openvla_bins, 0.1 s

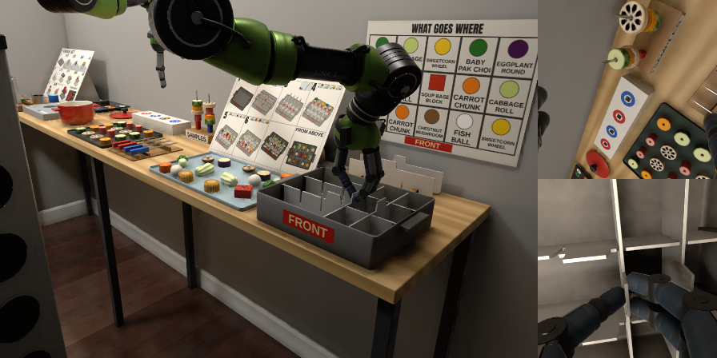R 172 25 780, 7 96 27, 72 14 -68, 0, tips 0 -9 144, 12 7 146, -12 7 146. L -309 -362 1310, 15 61 78, -36 76 -53, 126, tips 0 75 145, 12 -74 147, -12 -74 147. Base. Camera 369, 1 -94 -35

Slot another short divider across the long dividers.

128 128 128 128 128 128 6 128 127 128 128 129 128 128 129 128 128 128 128 128 128 128 255 128 128 128 128 128 128 128 128 128 128 128 128
